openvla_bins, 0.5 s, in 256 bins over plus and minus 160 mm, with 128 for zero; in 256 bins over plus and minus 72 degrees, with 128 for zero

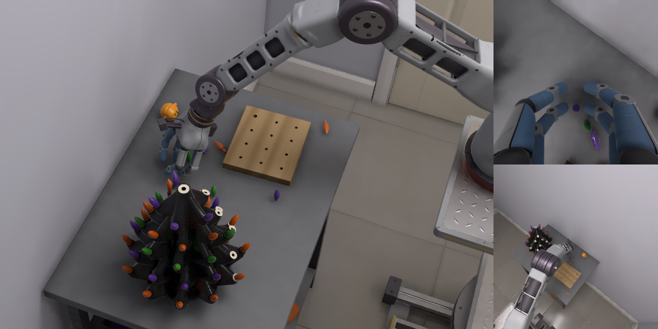R -169 -2 1895, -44 65 62, -33 -76 57, 24, tips 18 -20 147, 18 20 147, -18 20 146, -18 -20 147. Camera 1545, 4 -61 -79

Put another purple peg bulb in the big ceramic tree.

128 128 129 128 128 128 26 128 133 128 128 124 128 128 124 128 128 133 128
